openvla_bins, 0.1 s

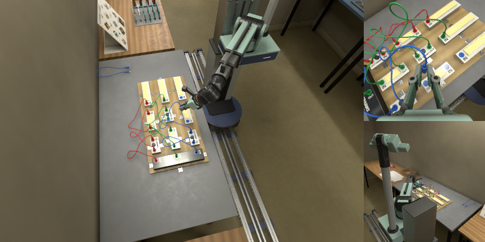R 4 -80 1143, -60 23 76, 39 -75 53, 12. Base. Camera 1096, 0 -52 -86

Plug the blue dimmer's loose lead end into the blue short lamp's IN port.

139 121 142 134 118 130 1 128 128 128
